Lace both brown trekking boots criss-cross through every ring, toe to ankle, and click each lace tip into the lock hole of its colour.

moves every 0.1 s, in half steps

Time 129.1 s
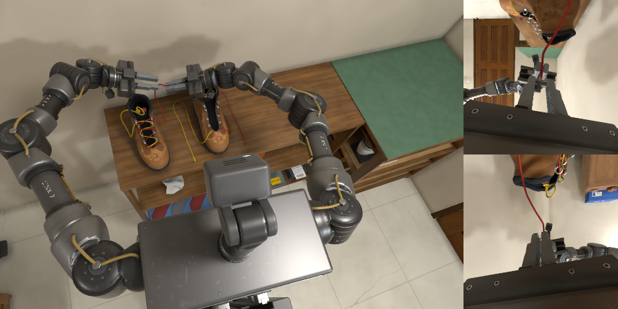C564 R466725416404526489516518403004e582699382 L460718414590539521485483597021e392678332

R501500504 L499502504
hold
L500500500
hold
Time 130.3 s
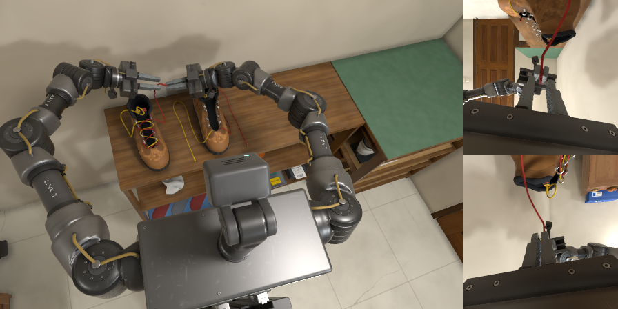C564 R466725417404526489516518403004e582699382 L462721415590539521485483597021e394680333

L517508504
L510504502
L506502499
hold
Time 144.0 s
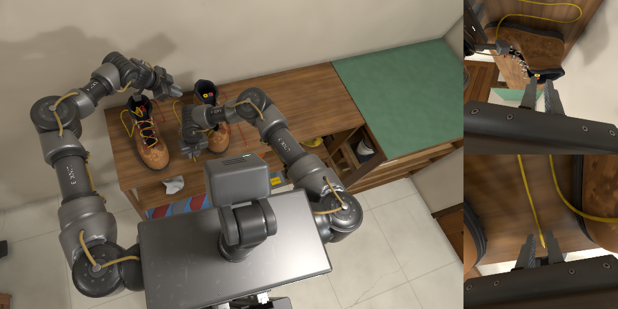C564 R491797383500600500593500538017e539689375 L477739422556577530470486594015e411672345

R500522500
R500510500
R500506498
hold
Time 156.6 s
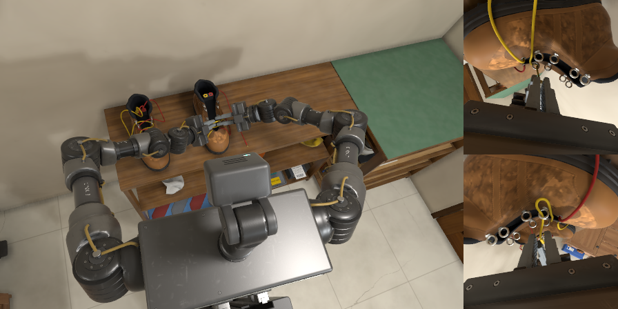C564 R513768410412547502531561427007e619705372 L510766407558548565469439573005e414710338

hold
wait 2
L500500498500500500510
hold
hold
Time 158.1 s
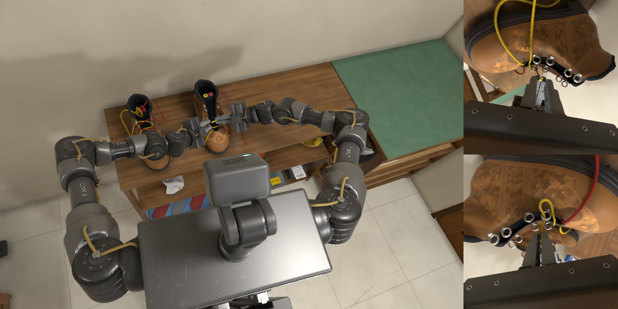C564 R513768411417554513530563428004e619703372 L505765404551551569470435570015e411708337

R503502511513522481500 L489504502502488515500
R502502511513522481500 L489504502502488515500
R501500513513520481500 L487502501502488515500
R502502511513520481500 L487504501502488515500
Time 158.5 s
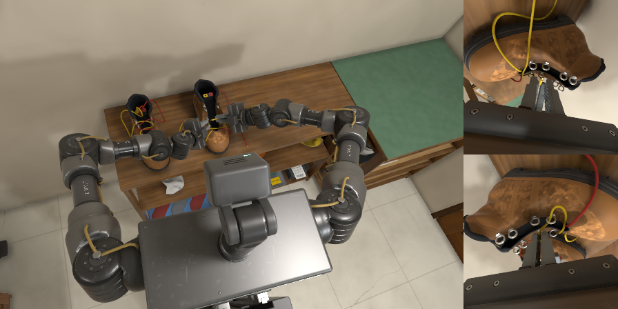C564 R513769414429563531528566430004e619702373 L503766405539555574471431566015e413708339

R500504510510518484500 L489506503504484517500
R496506509507512489500 L492508508504480524500
R494510509504508493500 L495510511505476530500
R494512509504506493500 L495510513505474532500
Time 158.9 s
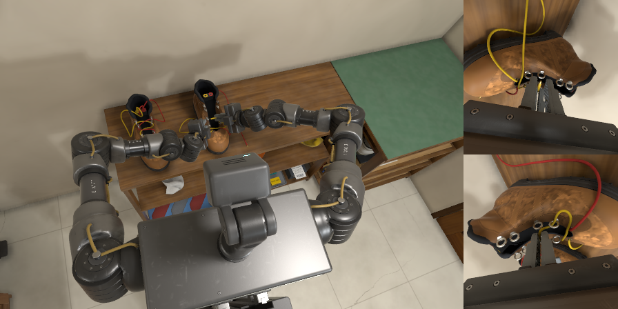C564 R512770416437567540527567431004e615702374 L501768406517557580475424559015e421709341

R496508507501506494500 L496506507503480523500
L497502503502490511500
R498500500
hold
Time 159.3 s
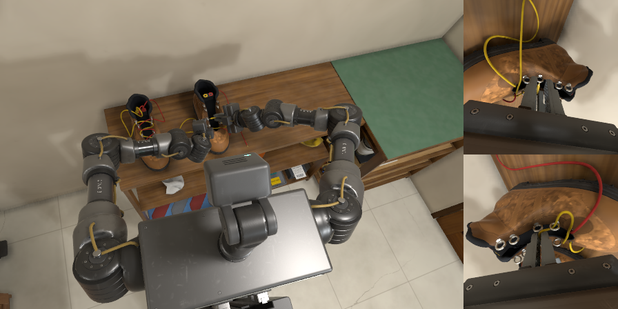C564 R512771416439568542527567431004e613702375 L501768407507557582477421557015e427712342

R498500500
hold
hold
R498502500499498504500
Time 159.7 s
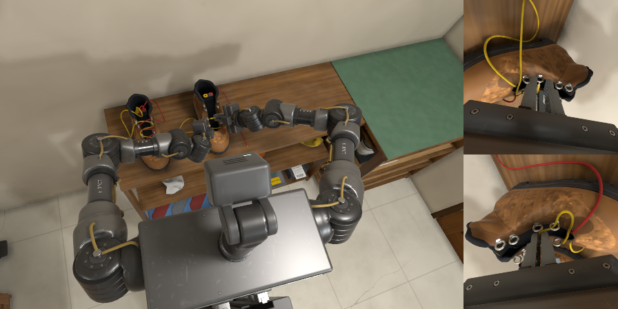C564 R512771416439568541527567431004e613702375 L501768407507557582477421557015e427712342

R496504501498496508500
R498504501497496512500
R498504501497496512500
R494504501501492513500 L501504504
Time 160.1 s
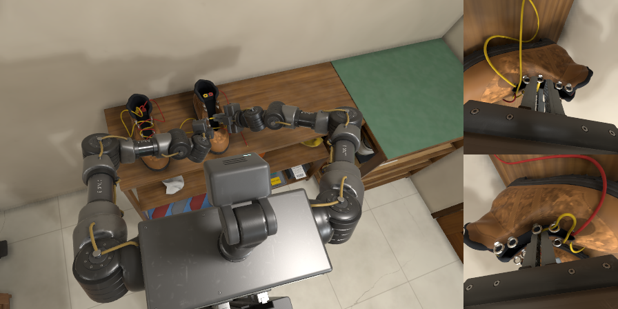C564 R511772417432563538524568430004e615704374 L501768407507557582477421557015e427712342

R492504500505486512500 L500508510
R492504500509484513500 L499508514
R491504502509484515500 L497508512
R490502500506484516500 L497510512
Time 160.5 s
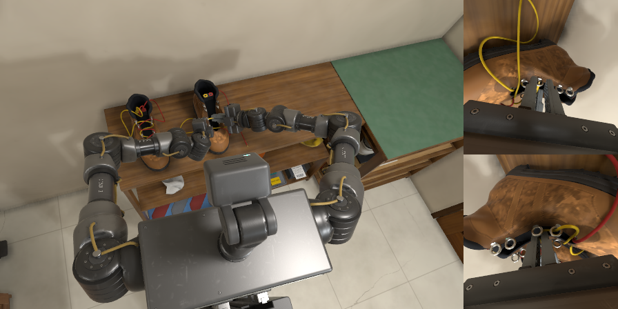C564 R509773417423554533525574437004e616708372 L500770410507557582477421557015e428712343

R488500499506484516500 L499510512
R488502497507486514500 L499508512
R488502497505486514500 L499508512
R492500498504492509500e494504501 L502508511e511494505
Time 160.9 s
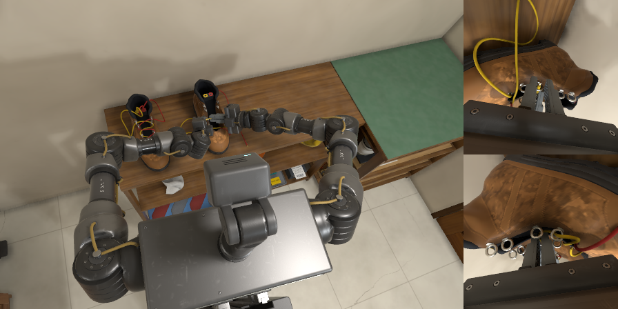C564 R507773417414544526523579443004e615712370 L500772413507557582477421557015e429711343

L503508511
L504504507
L501502504
hold
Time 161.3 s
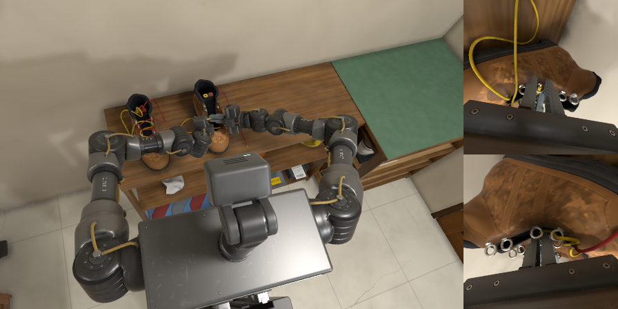C564 R507773417414544527523579443004e614711371 L501773414507557582477421557015e431711344

hold
L500500500500500500486
hold
hold
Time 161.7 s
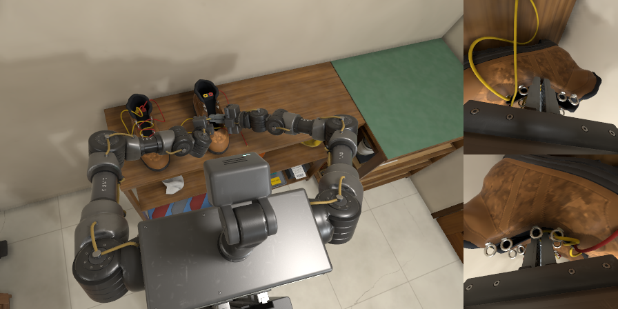C564 R507773417414544526523579443004e614711371 L501773414507557582477421557005e431711344

hold
R500498500500500500510
R500500500500500500508
hold
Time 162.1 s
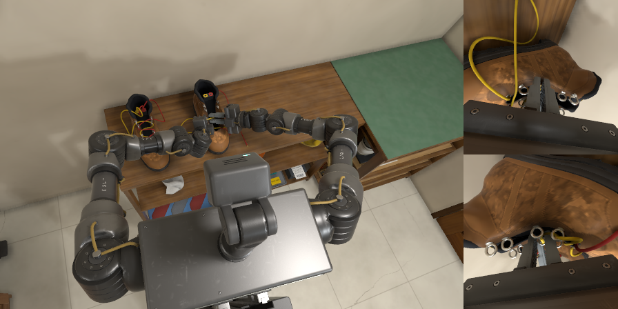C564 R507773417414544526523579443014e614711371 L501773414507557582477421557005e431711344

hold
R500500500
R500498498 L493498496500498502500
L487498495499498504500
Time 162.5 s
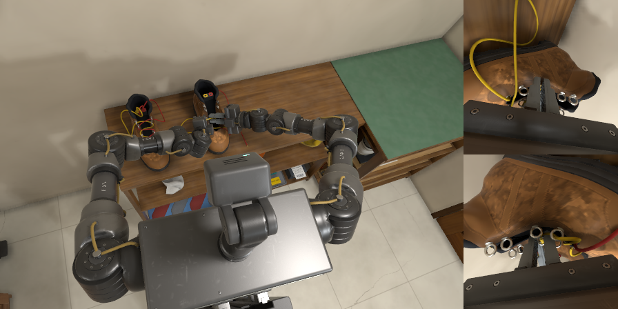C564 R507773416414544526523579443012e614711371 L500773414506557582477421557005e431711344

R500498498 L483498494499500506500
L482496491498504508500
L478496490496506507500
L475494492496506507500
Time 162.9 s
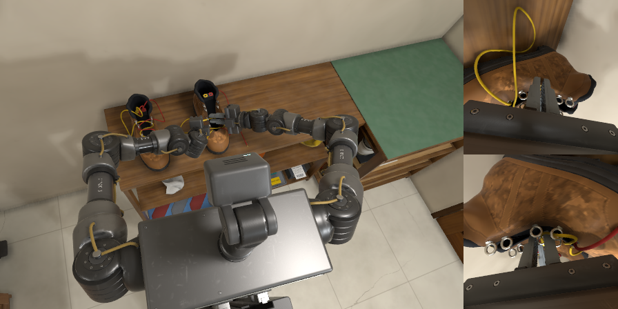C564 R507773416414544526523579443012e615711371 L496773412506559580483421559005e427710343

L473494493496506507500
R500498498 L475494492496506507500
R506492491 L482494491
R512484486500500500506 L494490490
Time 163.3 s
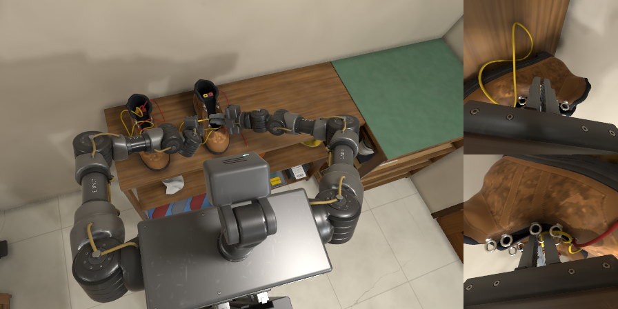C564 R507772416414544526523579443012e616711370 L491771411506561579488422561005e422709342

R514478483497502495500 L507488489497500495500
R513476482496506491500 L513486491494498490500
R511474482495508488500 L515486491493496488500
R509474482495508488500 L515486491493496488500
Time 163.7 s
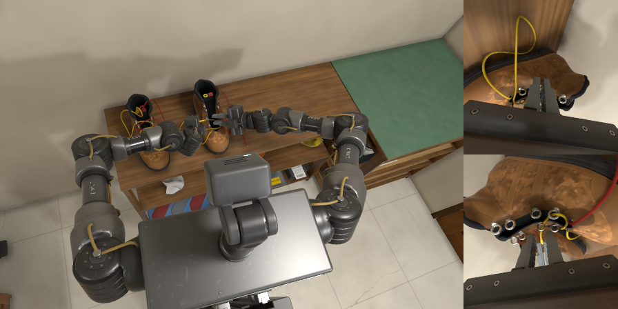C564 R510767411418550529525575439018e620706370 L494768408509564576482426564005e421711341

R499476485493510488500 L516486494493498488500e504506499
R490482489491512485500 L513488497493498488500
R483484492492512484500 L513490499493498488500
R483486494492510484500 L511492498493496488500
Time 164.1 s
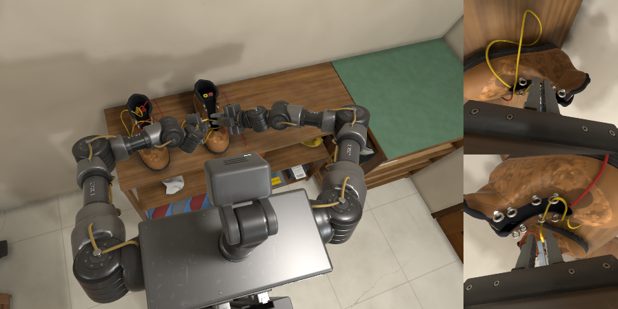C564 R508763409427560532527569433018e618701373 L497766408513567573474431568005e422713340

R489490495494506490500 L507494498494498492500
hold
L502498500500500500500
hold
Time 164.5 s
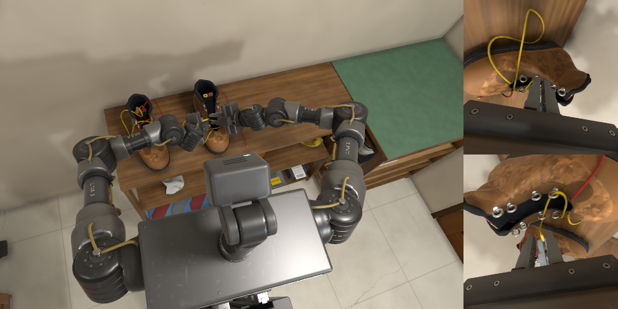C564 R507762409429563532528567431018e616699375 L497765408514568572472433569005e423713340

hold
R488508505 L498500500
R482516508
R484516506
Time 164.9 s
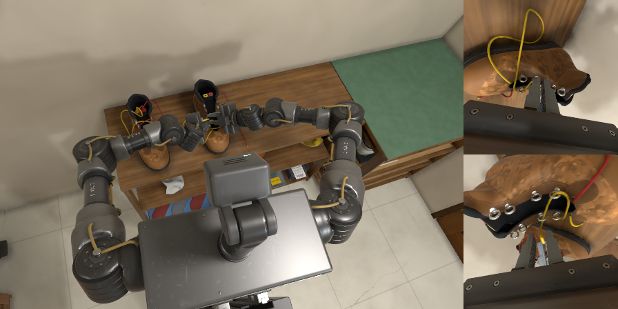C564 R505764410429563532528567431018e614700375 L497765408514568572472433569005e423713340

R490512506
R494506501
R496502499
hold
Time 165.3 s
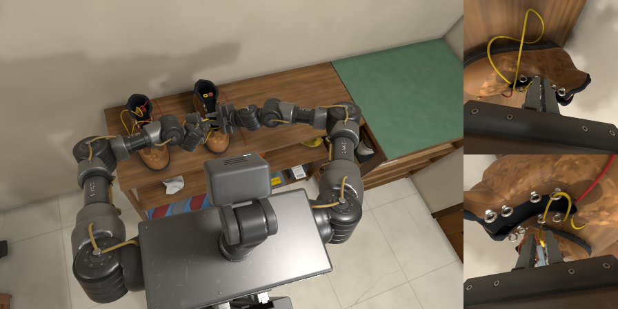C564 R504765410429563532528567431018e612701376 L497765408514568572472433569005e423713340

R500500500500500500482
hold
hold
hold
R500500500 L500500498500500500510
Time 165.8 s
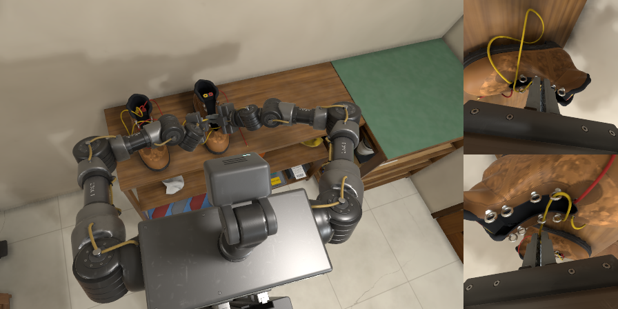C564 R504765410429563532528567431004e612701376 L497765408514568572472433569005e423713340

hold
hold
hold
R502500500
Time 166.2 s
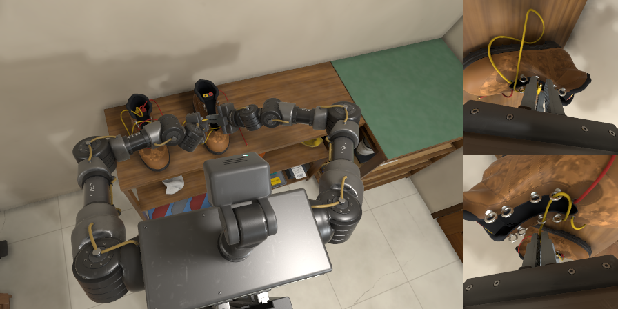C564 R504765411429563532528567431004e612701376 L497765408514568572472433569015e423713340

R513500505 L497498497
R526500511 L497494497
R536498519501504502500 L506490499504504501500
R543496527505506505500 L517484504507506504500
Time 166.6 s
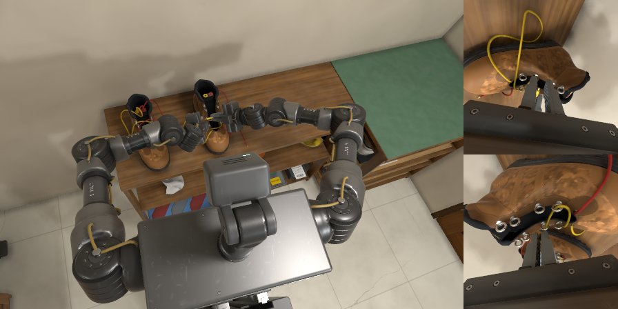C564 R510765414429562534526568431004e616701374 L498764407515567573474432568015e422713340

R548494532507508506500e534496486 L523482506507508504500
R550494533505508505500 L525482506507508504500
R546496532505508505500 L523484506509508504500
R546496532505508505500 L523482506510508502500
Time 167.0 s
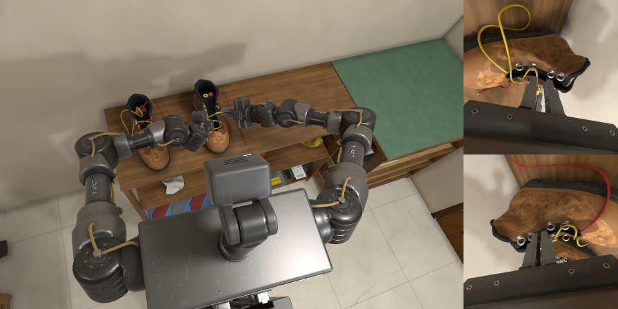C564 R519764420429558539521571432004e623700371 L502761409517564575479428566015e424711342

R548496532507508504500 L523482506508510502500
R542496529507506504500 L523484508507510504500
R521498522503504505500 L518492513507508504500
R499502512499502504500 L514500518507506504500
